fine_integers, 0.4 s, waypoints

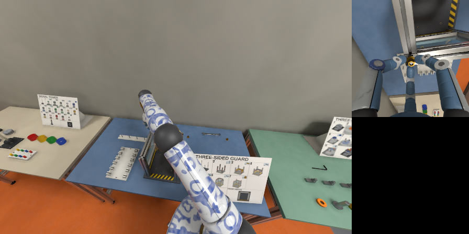R 525 409 261, 0 -1 -100, -79 61 0, 20, tips 0 -18 146, 16 9 146, -16 9 147. Base. Camera 23 165 853, 73 12 -67, 16 -99 0
52547,40897,26119,13843,-28117,74,2049,0,-1814,14639,1578,925,14611,-1575,934,14677,0,0,0

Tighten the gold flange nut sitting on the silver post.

52516,41017,25994,20430,-23770,67,1101,0,-1314,14639,1277,725,14611,-1075,634,14677,1,-14,0
